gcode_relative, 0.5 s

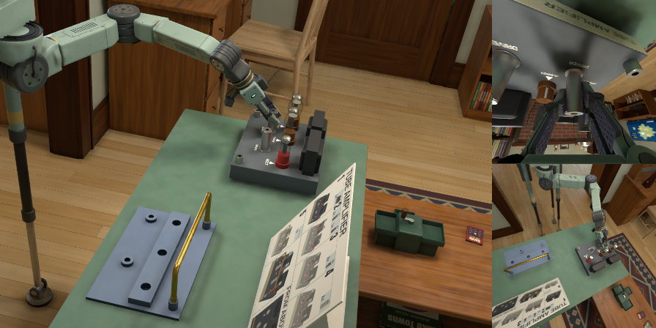R 865 269 101, 59 25 -76, -38 92 1, 24. Base. Camera 1063 -1277 960, -14 82 -55, 97 24 11

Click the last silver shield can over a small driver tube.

G91 G1 X-0.3 Y0.0 Z-7.7 A0.0 B0.0 C0.0 S0.5
